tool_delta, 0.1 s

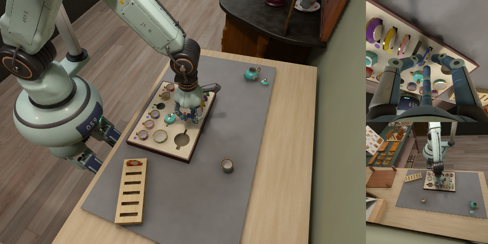R -23 607 479, 0 100 1, -37 1 -93, 22, tips 0 -19 147, 16 10 147, -16 9 146. Base. Camera 682, -7 80 60, 100 8 0

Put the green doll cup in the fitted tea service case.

R505504483500500494501t500500500i500500500m500500500 B500500500
